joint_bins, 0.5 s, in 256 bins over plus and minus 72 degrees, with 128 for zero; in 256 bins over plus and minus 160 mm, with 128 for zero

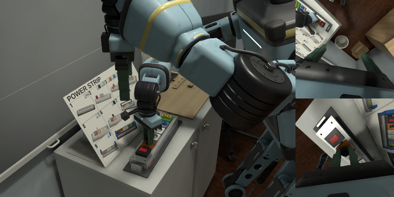R joints 85 11 -89 82 -111 84 36, 466 -3 75, 0 0 -100, 59 -81 0, 24. L joints 123 40 -75 84 -80 115 -133, 509 263 459, 0 0 -100, 0 100 0, 110. Torso joints 473. Base. Camera 457 838 753, 1 -86 -51, -100 1 -2

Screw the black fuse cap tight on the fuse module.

119 128 140 129 118 136 230 0 128 128 128 128 128 128 128 255 128 128 128 128
